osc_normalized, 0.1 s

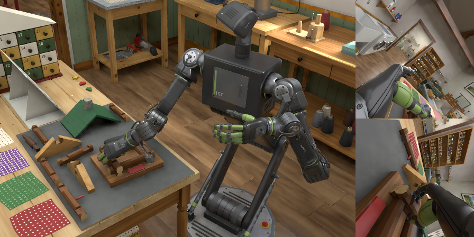R 551 -257 73, -19 -60 -78, 94 -33 2, 37, tips 14 20 124, 24 73 126, 7 72 125, -10 41 60, -22 40 54. L 423 171 363, 23 -97 3, -97 -23 -4, 96, tips 15 12 123, 21 -106 124, 4 -106 125, -13 -107 122, -28 -104 102. Base. Camera 1354 708 1049, -66 -52 -54, -62 79 0

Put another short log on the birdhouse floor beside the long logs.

[0.007, -0.002, 0.037, 0.000, 0.000, 0.000, 0.25, 0.000, 0.000, 0.000, 0.000, 0.000, 0.000, 0.000, 0.000, 0.000, 0.000, -0.002, 0.012, 0.003, -0.002, 0.011, 0.000, 0.000, 0.000, 0.000, 0.000, 0.000, -1.00, 0.000, 0.000, 0.000, 0.000, 0.000, 0.000, 0.000, 0.000, 0.000, 0.000, 0.000, 0.000, 0.000, 0.000, 0.000, 0.000, 0.000, 0.000]
